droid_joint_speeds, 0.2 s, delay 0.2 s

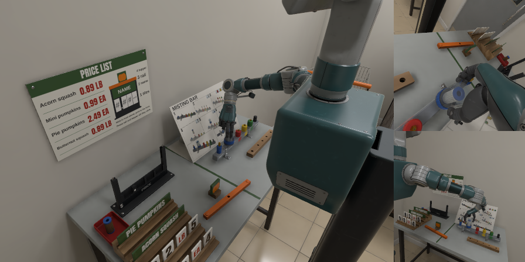R joints 61 59 -81 57 119 -88 -124, 470 -393 127, 0 0 -100, -42 91 0, 57, tips 15 11 124, 24 83 126, 6 83 125, -10 40 66, -22 39 59. Torso joints 886. Base. Camera -9 523 833, 49 -66 -57, -80 -60 0

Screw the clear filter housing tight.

[0.20, -0.22, -0.30, 0.23, -0.80, -0.38, -1.33, 0.41, 0.000, 0.000, 0.000, 0.000, 0.000, 0.000, 0.000, 0.000, 0.000, 0.000, 0.000, 0.000, 0.000, 0.000, 0.000, -0.003, 0.000, 0.000, 0.00]
